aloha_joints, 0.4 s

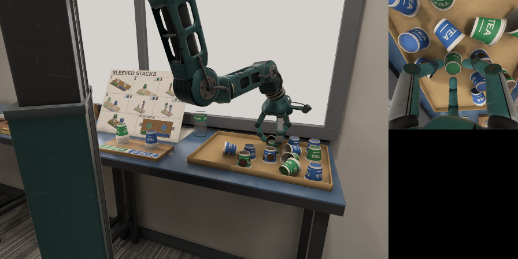R joints -20 11 90 -8 -62 -168, 492 133 57, 0 0 -100, -99 -16 0, 43, tips 0 -30 152, 26 15 152, -26 15 152. Torso joints 745. Base. Camera -27 -532 356, 31 90 -31, 94 -33 -1
[-0.342, 0.190, 1.576, -0.133, -1.079, -2.934, 0.29, 0.000, -0.030, 0.152, 0.026, 0.015, 0.152, -0.026, 0.015, 0.152, 0.745, 0.000, 0.000, 0.000]

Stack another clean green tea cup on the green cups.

[-0.342, 0.186, 1.549, -0.136, -1.046, -2.928, 0.21, 0.000, -0.023, 0.153, 0.020, 0.012, 0.153, -0.020, 0.012, 0.152, 0.745, 0.000, 0.000, 0.000]
